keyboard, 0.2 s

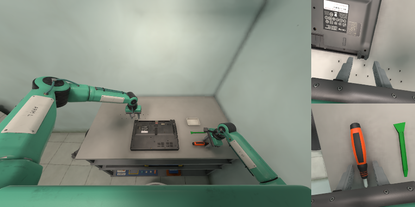R 361 740 313, -25 97 0, 0 0 100, 42. L -164 680 499, 0 100 0, -100 0 -1, 45. Base. Head 0 46. Camera 760, 0 72 69, 100 0 0

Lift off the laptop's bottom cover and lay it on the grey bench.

R> d2 r12
